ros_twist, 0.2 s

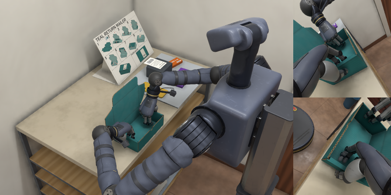R 471 -96 840, 3 -27 -96, -9 96 -28, 26, tips 15 24 124, 23 64 123, 6 66 124, -10 41 65, -22 40 59. L 456 107 872, 2 -27 -96, -8 96 -27, 4, tips 15 -36 124, 29 -55 125, 4 -56 123, -10 -43 56, -22 -42 51. Base. Camera -254 873 1980, 48 -61 -64, -78 -62 0

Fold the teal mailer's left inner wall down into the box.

right_twist: {linear: {x: 0.000, y: 0.000, z: 0.000}, angular: {x: 0.00, y: 0.00, z: 0.00}}
right_gripper: {position: 0.031}
right_thumb: {thumb_x: 0.000, thumb_y: 0.000, thumb_z: 0.000}
right_index: {index_x: 0.000, index_y: 0.000, index_z: 0.000}
right_middle: {middle_x: 0.000, middle_y: 0.000, middle_z: 0.000}
right_ring: {ring_x: 0.000, ring_y: 0.000, ring_z: 0.000}
right_little: {little_x: 0.000, little_y: 0.000, little_z: 0.000}
left_twist: {linear: {x: 0.002, y: -0.001, z: -0.004}, angular: {x: 0.09, y: 0.00, z: -0.01}}
left_gripper: {position: 0.000}
left_thumb: {thumb_x: -0.005, thumb_y: 0.012, thumb_z: 0.006}
left_index: {index_x: 0.003, index_y: -0.023, index_z: 0.010}
left_middle: {middle_x: 0.001, middle_y: -0.009, middle_z: 0.004}
left_ring: {ring_x: 0.000, ring_y: 0.000, ring_z: 0.000}
left_little: {little_x: 0.000, little_y: 0.000, little_z: 0.000}
cmd_vel: {linear: {x: 0.000, y: 0.000}, angular: {z: 0.00}}
